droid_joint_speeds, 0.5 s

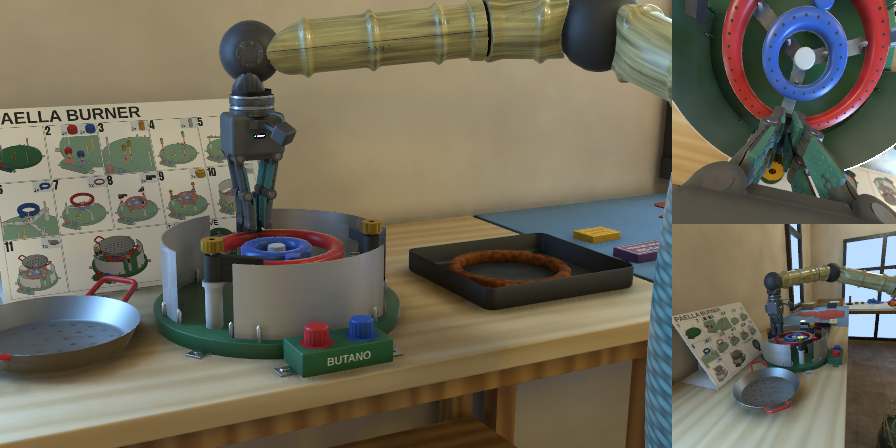R joints 108 11 75 73 110 85 -112, 846 102 105, 0 0 -100, 16 99 0, 9. Torso joints 534. Base. Camera -290 748 406, 80 -55 -24, -57 -82 0

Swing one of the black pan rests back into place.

[-0.01, 0.00, 0.00, -0.01, 0.00, 0.00, -0.01, 0.73, 0.000, 0.000, 0.000, 0.000]
